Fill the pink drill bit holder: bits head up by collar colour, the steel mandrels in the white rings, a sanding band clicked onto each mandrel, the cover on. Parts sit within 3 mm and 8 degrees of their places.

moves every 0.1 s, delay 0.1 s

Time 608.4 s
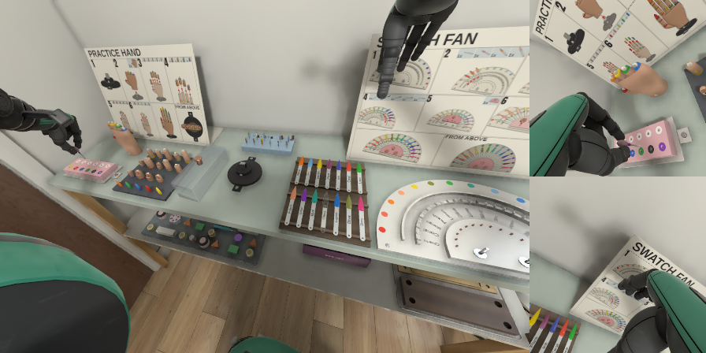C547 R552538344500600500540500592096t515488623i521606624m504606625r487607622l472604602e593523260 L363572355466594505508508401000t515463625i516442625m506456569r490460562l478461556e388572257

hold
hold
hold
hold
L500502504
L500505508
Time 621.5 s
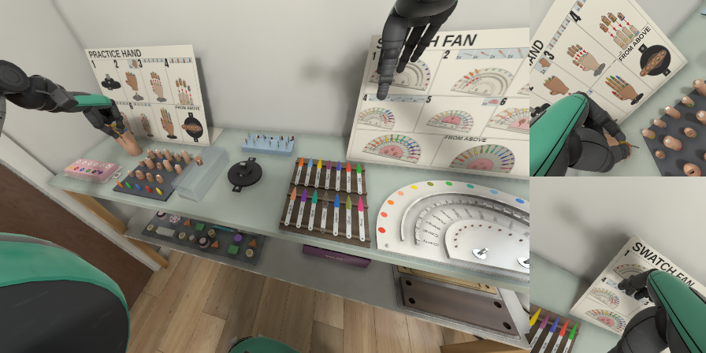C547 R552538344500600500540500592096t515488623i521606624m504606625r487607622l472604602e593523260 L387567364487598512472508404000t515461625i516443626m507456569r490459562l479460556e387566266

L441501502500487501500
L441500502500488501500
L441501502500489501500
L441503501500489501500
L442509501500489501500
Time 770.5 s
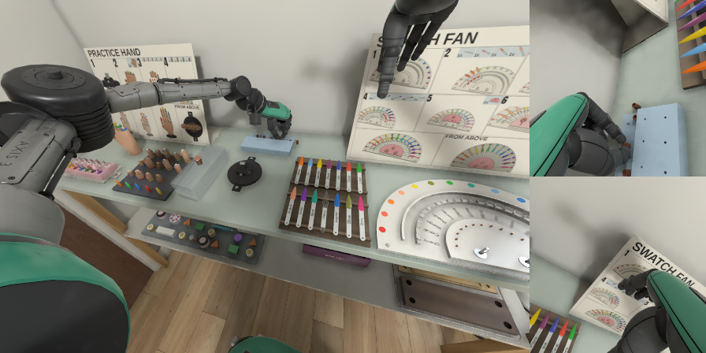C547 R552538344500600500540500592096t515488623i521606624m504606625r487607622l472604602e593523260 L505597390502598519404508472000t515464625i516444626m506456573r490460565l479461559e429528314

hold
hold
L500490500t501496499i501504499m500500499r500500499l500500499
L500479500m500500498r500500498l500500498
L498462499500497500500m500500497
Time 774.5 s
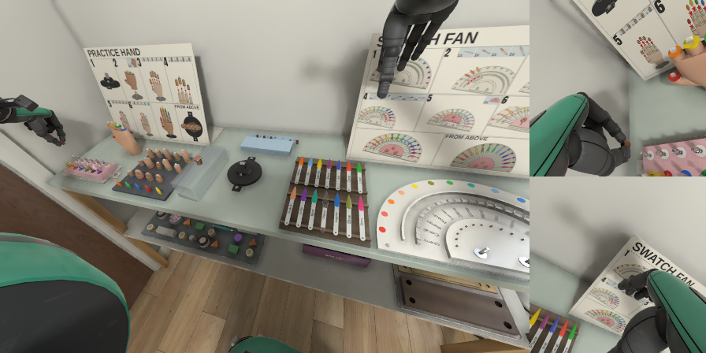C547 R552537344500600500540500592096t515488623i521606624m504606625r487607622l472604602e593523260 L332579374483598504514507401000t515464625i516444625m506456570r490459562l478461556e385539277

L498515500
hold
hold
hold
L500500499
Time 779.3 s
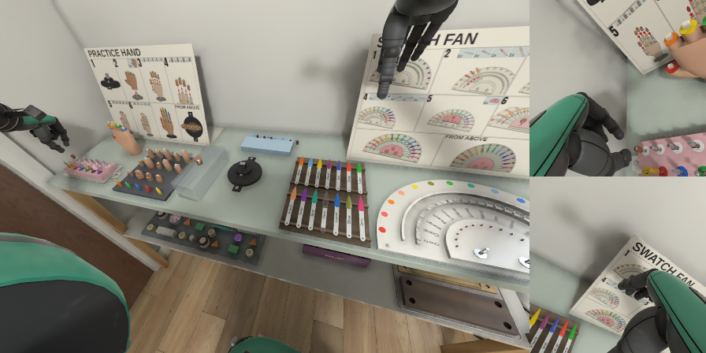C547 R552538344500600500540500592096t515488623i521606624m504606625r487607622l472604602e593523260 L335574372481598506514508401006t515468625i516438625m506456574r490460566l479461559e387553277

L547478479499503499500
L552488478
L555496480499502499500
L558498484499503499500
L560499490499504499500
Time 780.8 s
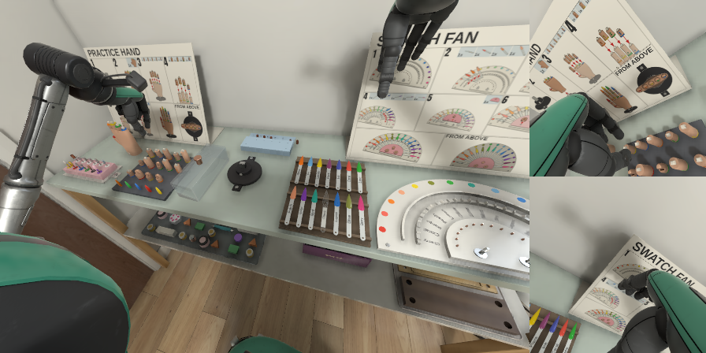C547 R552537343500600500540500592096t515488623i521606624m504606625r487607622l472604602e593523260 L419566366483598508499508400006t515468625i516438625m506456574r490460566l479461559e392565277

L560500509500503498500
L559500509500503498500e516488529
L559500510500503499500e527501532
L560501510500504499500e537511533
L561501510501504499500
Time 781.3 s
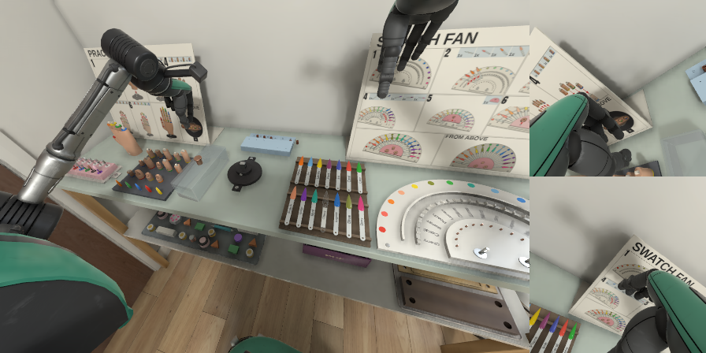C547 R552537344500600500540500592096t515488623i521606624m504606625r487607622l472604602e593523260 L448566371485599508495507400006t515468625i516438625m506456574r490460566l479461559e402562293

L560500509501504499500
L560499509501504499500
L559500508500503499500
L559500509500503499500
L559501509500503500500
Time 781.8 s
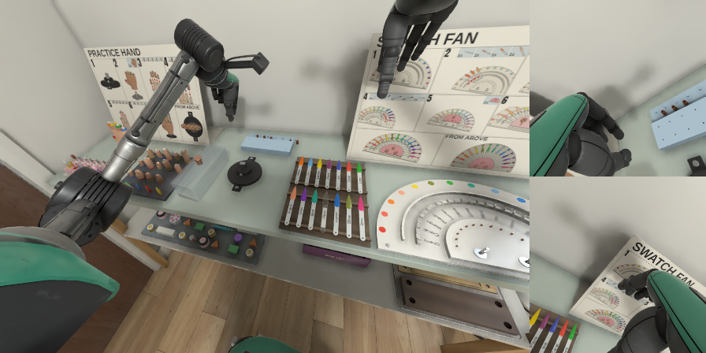C547 R552537344500600500540500592096t515488623i521606624m504606625r487607622l472604602e593523260 L478566376486599509489507401006t515468625i516438625m506456574r490460566l479461559e425565306

L559501509501503500500
L558504508501503499500
L557509508501503499500
L551522508
L544534507501502499500
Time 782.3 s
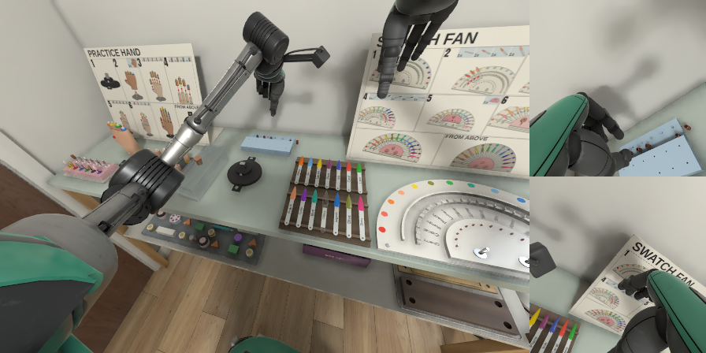C547 R552537344500600500540500592096t515488623i521606624m504606625r487607622l472604602e593523260 L507569381487599509484507402006t515468625i516438625m506456574r490460566l479461559e448563312

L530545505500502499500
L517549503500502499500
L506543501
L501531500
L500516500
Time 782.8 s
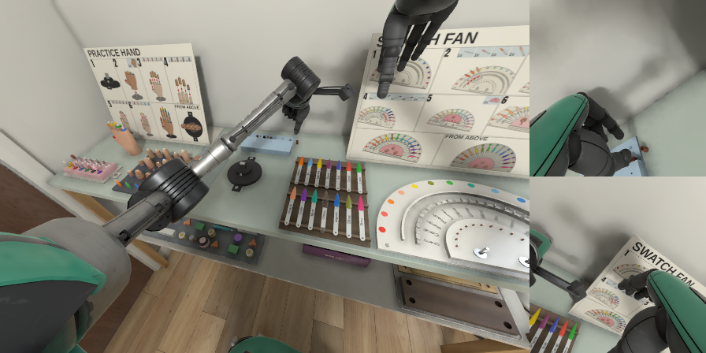C547 R552538344500600500540500592096t515488623i521606624m504606625r487607622l472604602e593523260 L518589383488599510481507402006t515468625i516438625m506456574r490460566l479461559e452570308

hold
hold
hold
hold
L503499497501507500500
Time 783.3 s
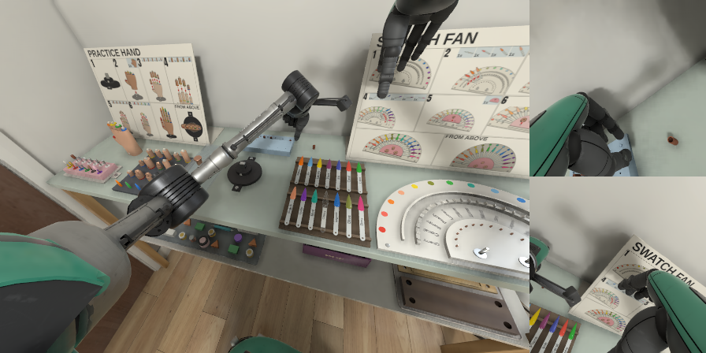C547 R552538344500600500540500592096t515488623i521606624m504606625r487607622l472604602e593523260 L518592383488599510482508402006t515468625i516438625m506456574r490460566l479461559e452571308

L507498495501513501500
L509498493501517501500
L510499493500519501500
L510500493500520500500
L509499494500520500500
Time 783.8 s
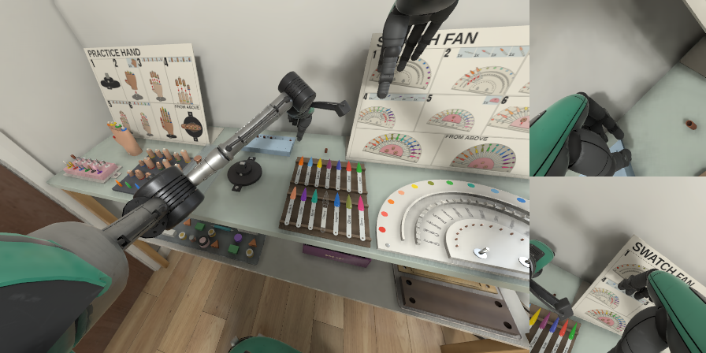C547 R552538344500600500540500592096t515488623i521606624m504606625r487607622l472604602e593523260 L522592381489598514458508410006t515468625i516438625m506456574r490460566l479461559e449571307

L508499494501520500500
L508499495501520500500
L508500494500520500500
L508500495500520500500
L509500494500520501500
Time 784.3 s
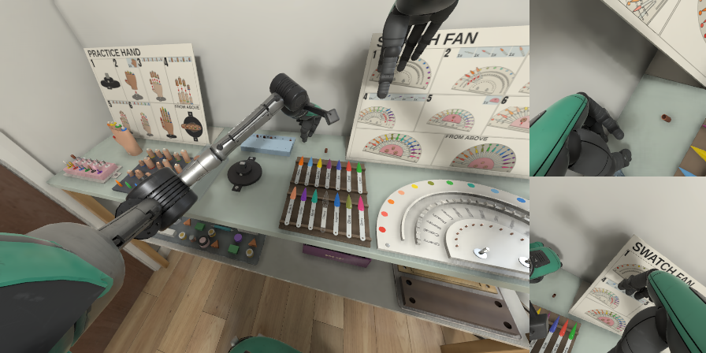C547 R552538344500600500540500592096t515488623i521606624m504606625r487607622l472604602e593523260 L527592378494598517429508430006t515468625i516438625m506456574r490460566l479461559e446571307

L509500494501519501500
L509502493500516500500
L507505495500513500500
L505505497
L502502498500503500500
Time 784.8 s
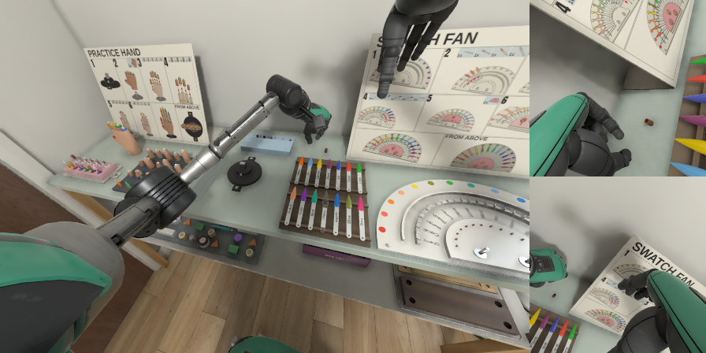C547 R552538344500600500540500592096t515488623i521606624m504606625r487607622l472604602e593523260 L531593376498598519412508452006t515468625i516438625m506456574r490460566l479461559e446571308

L500500499
hold
hold
L508499495
L516499490
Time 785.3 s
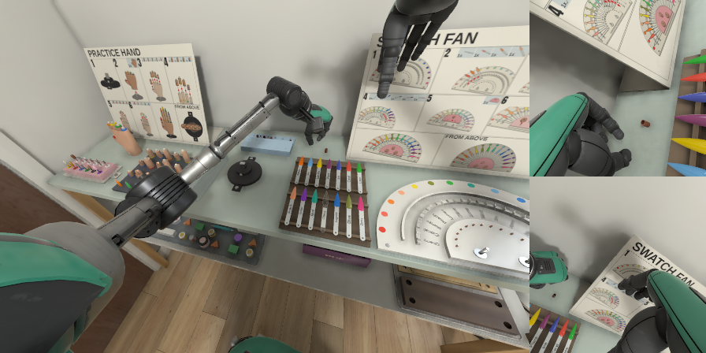C547 R552538344500600500540500592096t515488623i521606624m504606625r487607622l472604602e593523260 L532593375498598519412508453006t515468625i516438625m506456574r490460566l479461559e447571308

L521499487
L520500488
L513500493
L505500497
hold
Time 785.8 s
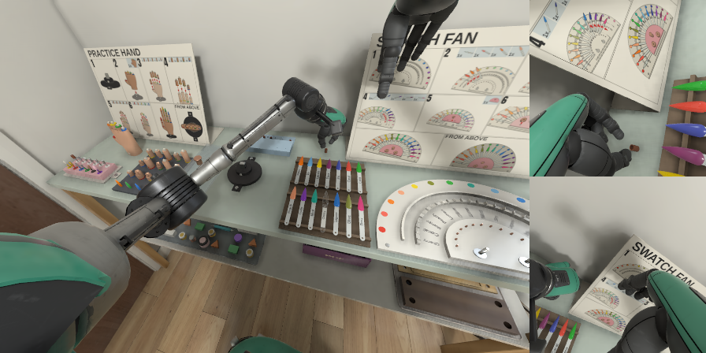C547 R552538344500600500540500592096t515488623i521606624m504606625r487607622l472604602e593523260 L540593371498598519412507453006t515468625i516438625m506456574r490460566l479461559e451571307

hold
hold
L499507499
L499513498
L499512498
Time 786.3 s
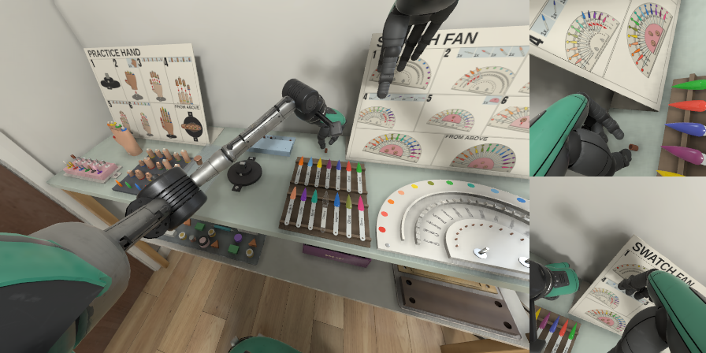C547 R552538344500600500540500592096t515488623i521606624m504606625r487607622l472604602e593523260 L539596371498598519412508453006t515468625i516438625m506456574r490460566l479461559e451572307

hold
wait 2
L500500500
L500501500
L500503500
hold
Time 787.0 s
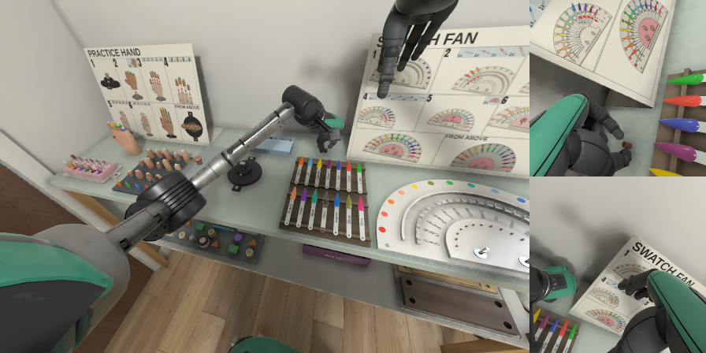C547 R552538344500600500540500592096t515488623i521606624m504606625r487607622l472604602e593523260 L539597370498598519412508453006t515468625i516438625m506456574r490460566l479461559e451573306

L500502500
L500502500
L499503500
L500499500
L500499500
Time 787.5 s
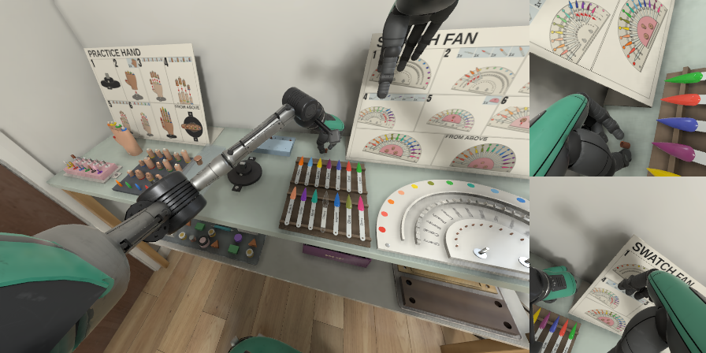C547 R552537344500600500540500592096t515488623i521606624m504606625r487607622l472604602e593523260 L539598371499598519412508453005t515467624i516438625m506456574r490460566l479461559e451573306

Lt500501500
hold
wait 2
L499499499
hold
hold
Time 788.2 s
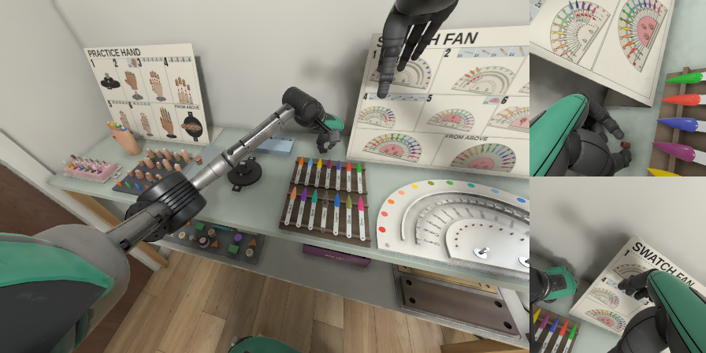C547 R552538344500600500540500592096t515488623i521606624m504606625r487607622l472604602e593523260 L539598370498598519412508453006t515468624i516438625m506456574r490460566l479461559e450573306

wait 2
L501499499t500497500i500503500
Lt500495500i500505500
Lt500495500
Lt500495500i500505500
Lt500495500i500505500
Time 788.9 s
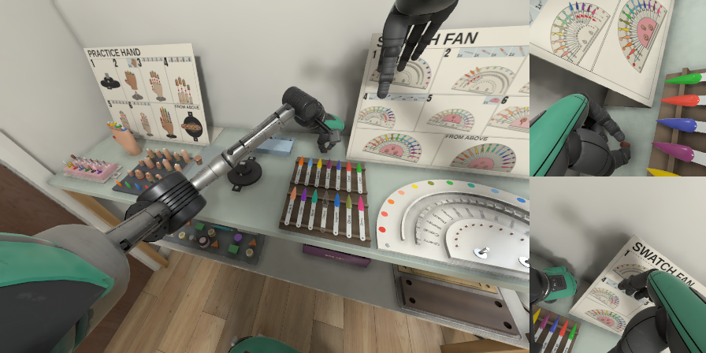C547 R552538344500600500540500592096t515488623i521606624m504606625r487607622l472604602e593523260 L539598370498598519412508453000t515464625i516442626m506456574r490460566l479461559e450573306

Lt500499499i500502499
L500500500m500500499r500500499l500500499
Lt501499499
hold
Lm500500499r500500499
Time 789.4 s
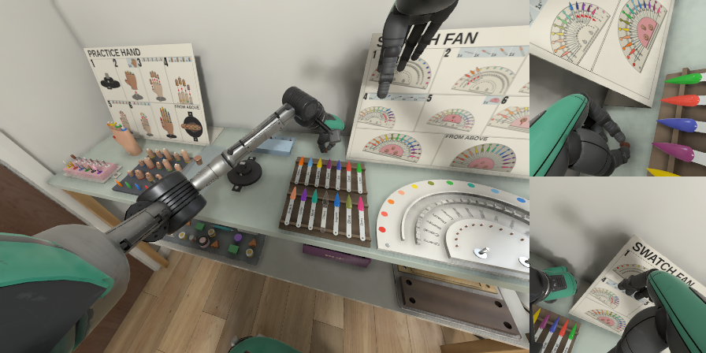C547 R552538344500600500540500592096t515488623i521606624m504606625r487607622l472604602e593523260 L539598370498598519412508453000t515464624i516443625m506456573r490460565l479461558e451573306

hold
Ll500500499
L500495500t500497499i500502499m500500499r500500499
L500486500i500503499m500500498r500500498l500500499
L499472499500499500500t500496499l500499499
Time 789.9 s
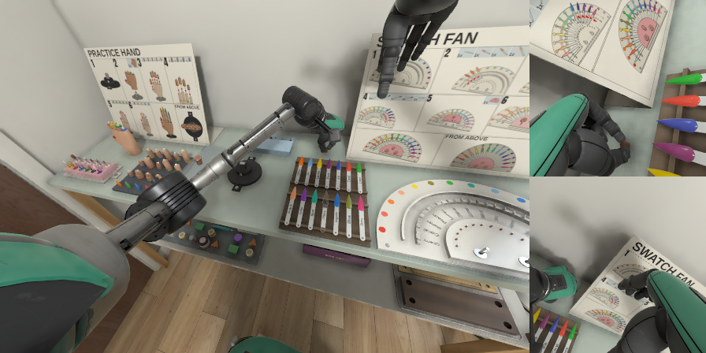C547 R552538344500600500540500592096t515488623i521606624m504606625r487607622l472604602e593523260 L539596370498598519412508453000t515464624i516444625m506456572r490460563l478461557e451573307

L497458498500497500500t501497499m500500498l500499499
L492449496500495500500r500499499
L484447494500493500500l501500499
L473453489500493500500
L462462484500492500500
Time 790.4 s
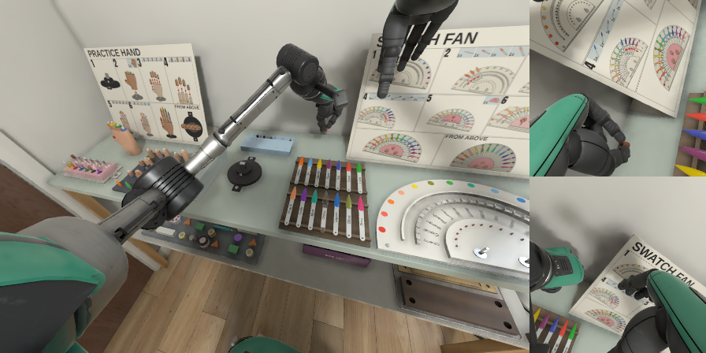C547 R552538344500600500540500592096t515488623i521606624m504606625r487607622l472604602e593523260 L533573368497598519416508446000t515463624i516444625m507456570r490459562l479460556e448566310

L453475481500492500500
L448487479499491500500
L445495478499491501500
L445498478499491501500
L445499479499491501500
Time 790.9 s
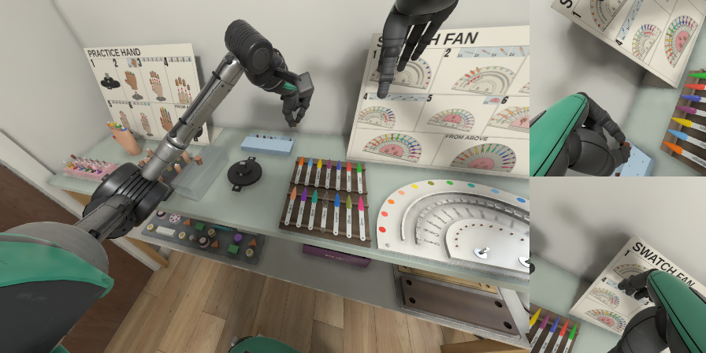C547 R552538344500600500540500592096t515488623i521606624m504606625r487607622l472604602e593523260 L508566357495598519426509434000t515463624i516444625m507456570r490459562l479460556e428568306

L444500480499491501500e449496479
L442500483499490501500
L441500487499490500500
L441500490499490500500
L441500493499490501500
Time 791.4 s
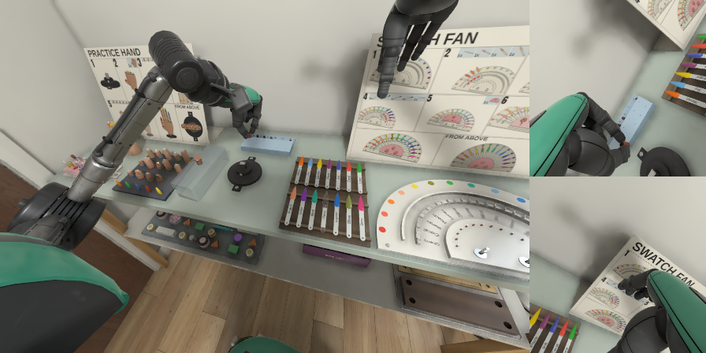C547 R552537344500600500540500592096t515488623i521606624m504606625r487607622l472604602e593523260 L480566349492598518438509422000t515463624i516444625m507456570r490459562l479460556e403564291

L441500495499490501500e463491462
L442500499499490501500e478508465
L441501502499490501500
L440501505499489501500
L440501508499489501500
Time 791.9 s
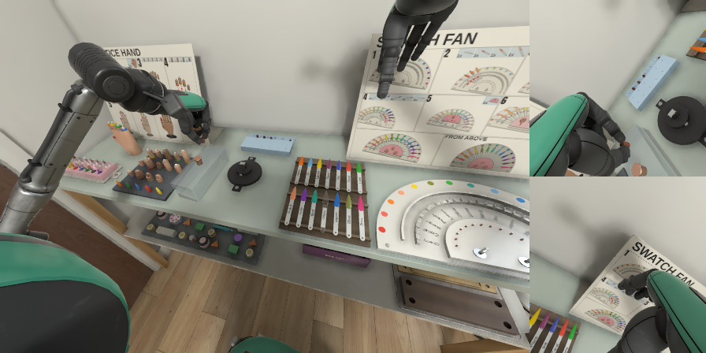C547 R552538344500600500540500592096t515488623i521606624m504606625r487607622l472604602e593523260 L451565348489598516452509413000t515463624i516444625m507456570r490459562l479460556e393569274

L440501511499489501500
L441501512500489501500
L441502513500489501500
L441502513500489501500
L441501514499490501500
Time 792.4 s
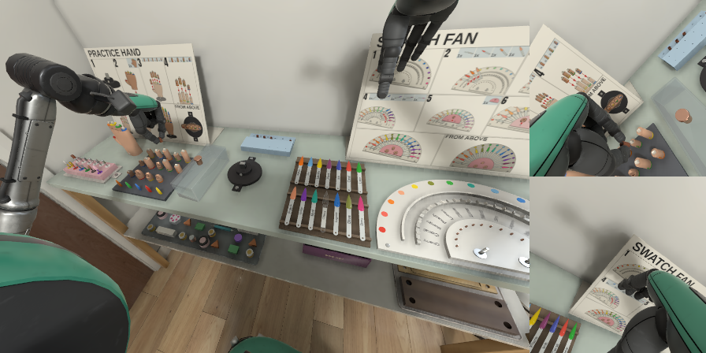C547 R552538344500600500540500592096t515488623i521606624m504606625r487607622l472604602e593523260 L422566354487598513469509405000t515463624i516444625m507456570r490459562l479460556e393575268

L441501514499490501500
L442501514500490501500
L442501513500489501500
L442501513500490501500
L442500514500490501500
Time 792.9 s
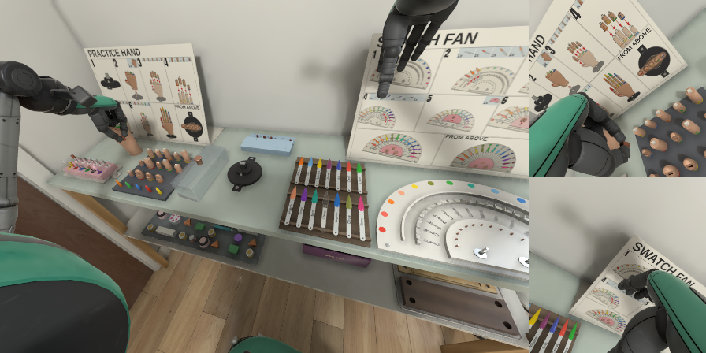C547 R552538344500600500540500592096t515488623i521606624m504606625r487607622l472604602e593523260 L393566360485598510486507401000t515463624i516444625m507456570r490459562l479460556e392573268

L442501514501490501500
L442500513501491501500
L442501513500491501500
L442500514500491501500
L442502514501491501500
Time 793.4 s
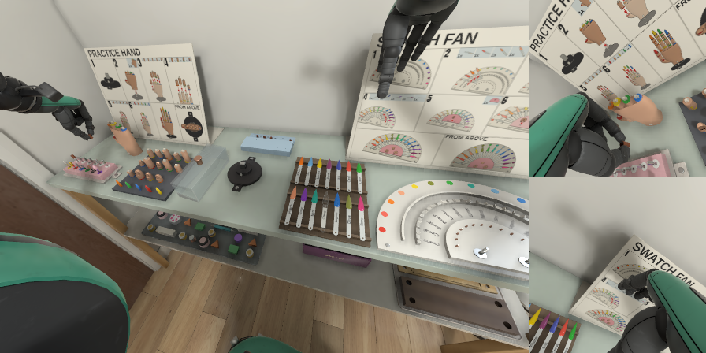C547 R552538344500600500540500592096t515488623i521606624m504606625r487607622l472604602e593523260 L364566367483598507502507400000t515463624i516444625m507456570r490459562l479460556e389565272

L443506513501492501500
L445513513501493501500
L453523511500493501500e496479507
L466534508500494501500
L479537504501495502500
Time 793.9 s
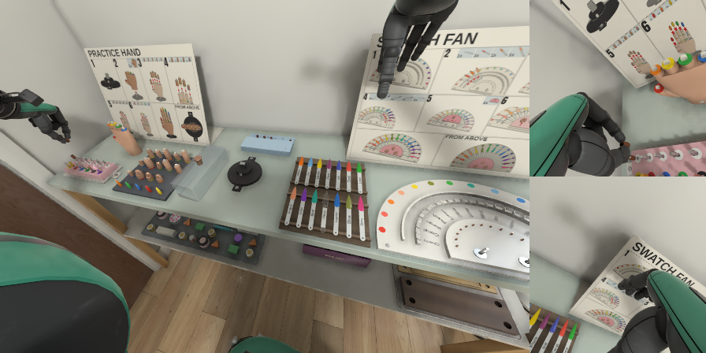C547 R552538344500600500540500592096t515488623i521606624m504606625r487607622l472604602e593523260 L340575372483598504514507401000t515463624i516444625m507456570r490459562l479460556e387554276

L491532502
L498521501
hold
L500502500
L500500500500500500500
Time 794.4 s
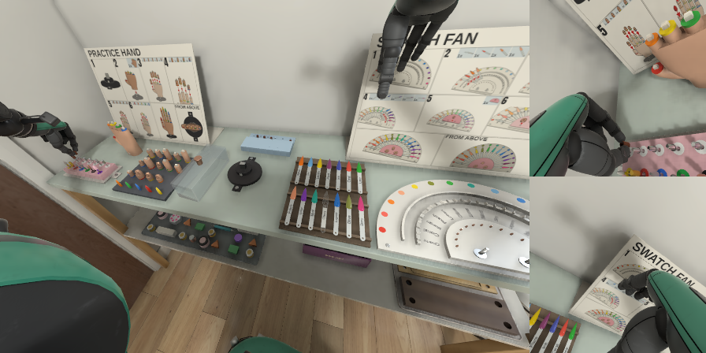C547 R552538344500600500540500592096t515488623i521606624m504606625r487607622l472604602e593523260 L337584373481598505516508402000t515463624i516444625m507456570r490459562l479460556e388558275

L500500500
hold
L500499499
L501500498
L503501496
L503502496
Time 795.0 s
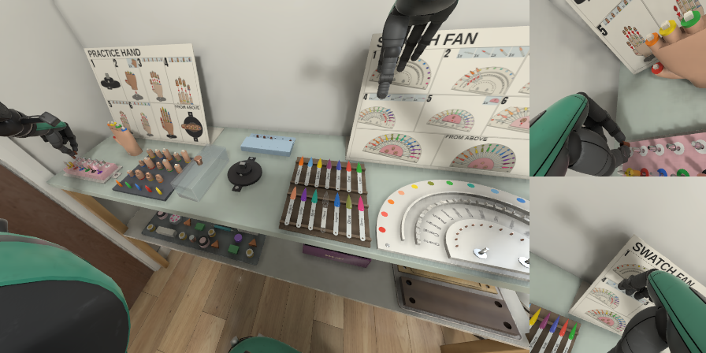C547 R552538344500600500540500592096t515488623i521606624m504606625r487607622l472604602e593523260 L338584372481598505516508402000t515463624i516444625m507456570r490459562l479460556e388559275

L502503497
L501502499
L500502500
L500502500
L500503500
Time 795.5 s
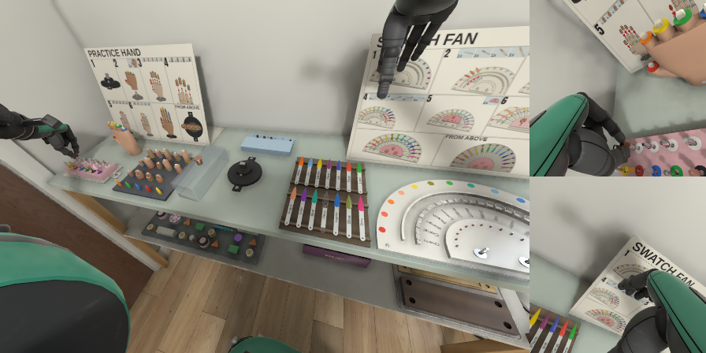C547 R552538344500600500540500592096t515488623i521606624m504606625r487607622l472604602e593523260 L338586371482598505516508402000t515463624i516444625m507456570r490459562l479460556e388561274

L500503500
L500504500
L500504500
L500504500
L500503500t500498500i500502500
